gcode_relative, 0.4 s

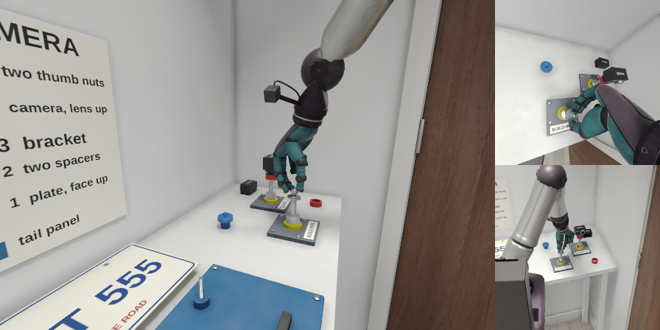R 435 -178 104, -29 13 -95, 86 -40 -31, 20, tips 15 29 124, 24 65 125, 6 64 125, -10 41 66, -22 40 59. Base. Camera 240 272 259, 56 -80 -22, -82 -58 1

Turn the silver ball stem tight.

G91 G1 X0.3 Y1.2 Z-0.2 A0.2 B0.2 C41.6 S20.0
